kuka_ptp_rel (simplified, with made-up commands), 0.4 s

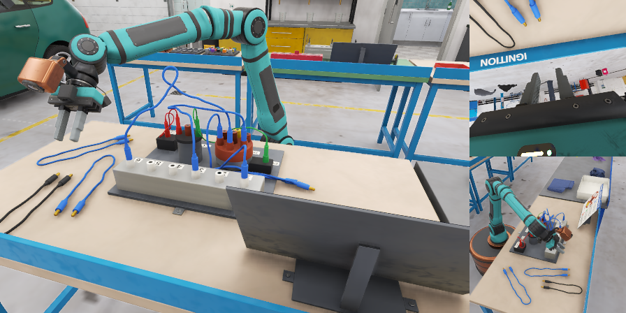R joints 31 16 82 39 51 -60, 868 -362 191, 70 15 -69, -21 98 0, 30. Base. Camera 1303 219 485, -81 -29 -50, -34 94 0

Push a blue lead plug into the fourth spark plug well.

PTP_REL {A1 0.28, A2 3.59, A3 6.12, A4 9.61, A5 -3.98, A6 -14.55}
